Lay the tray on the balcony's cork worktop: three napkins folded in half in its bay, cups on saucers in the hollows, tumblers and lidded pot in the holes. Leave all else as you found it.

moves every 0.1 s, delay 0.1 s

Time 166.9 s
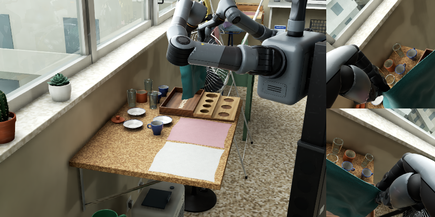C522 R546614730496600494417500555000t513545623i524550625m506554625r487548621e637613758 L521614696505600506576500436000t507453621i523459621m506443628r487453621e520587592

B500500569
B500500564
B500500558
R501499501 B500500552
L501500501 B500500545
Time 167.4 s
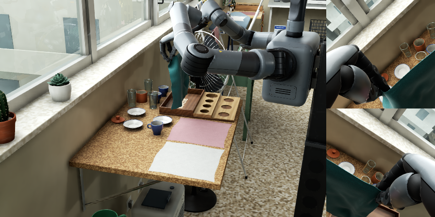C522 R526614705498600494406500535000t513545623i524550625m506555625r487548621e608613754 L509614666503600507589500455000t507453621i523460621m506443628r487453621e533587565

B500500539
B500500532
L501499501 B500500526
R501500501 B500500518
R501500502500501500500 L501500502 B500500510
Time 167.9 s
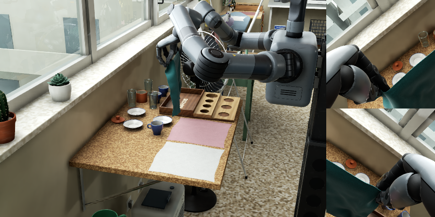C522 R519614692498600493403500524000t513545623i524549625m506555625r487548621e596613750 L507614652502600507594500465000t507453621i523460621m506443628r487453621e540587554

hold
L500500501
hold
hold
hold
